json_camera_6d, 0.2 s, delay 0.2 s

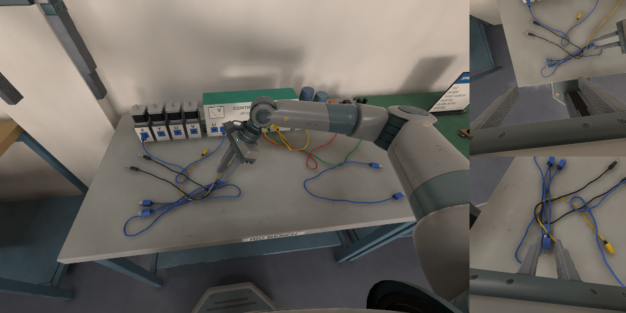R -42 59 649, -46 70 54, -36 -71 61, 28. L -302 -108 316, 0 66 75, 99 -9 8, 128. Base. Camera 591, 0 -66 -75
{"right": {"position": [-0.042, 0.059, 0.649], "rotation": [-0.809, -0.089, -0.581, -0.361, -0.705, 0.610], "gripper": 0.028}, "left": {"position": [-0.302, -0.108, 0.316], "rotation": [-0.117, -0.748, 0.653, 0.993, -0.089, 0.076], "gripper": 0.128}, "base": [0.000, 0.000, 0.000]}

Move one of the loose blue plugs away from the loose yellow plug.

{"right": {"position": [-0.042, 0.084, 0.677], "rotation": [-0.813, -0.096, -0.574, -0.350, -0.707, 0.615], "gripper": 0.028}, "left": {"position": [-0.302, -0.108, 0.316], "rotation": [-0.117, -0.748, 0.653, 0.993, -0.089, 0.077], "gripper": 0.128}, "base": [0.000, 0.000, 0.000]}
